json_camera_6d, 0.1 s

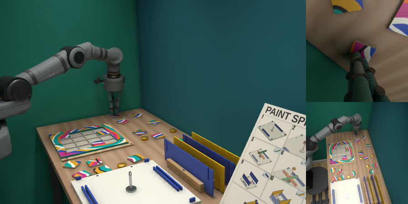R -201 52 1690, -5 89 45, 45 42 -79, 9. Base. Camera 522, -5 -96 -27
{"arm": {"position": [-0.201, 0.052, 1.690], "rotation": [0.892, -0.159, 0.423, 0.449, 0.420, -0.788], "gripper": 0.009}, "base": [0.000, 0.000, 0.000]}

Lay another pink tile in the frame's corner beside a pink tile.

{"arm": {"position": [-0.201, 0.054, 1.690], "rotation": [0.892, -0.160, 0.423, 0.449, 0.420, -0.788], "gripper": 0.009}, "base": [0.000, 0.000, 0.000]}
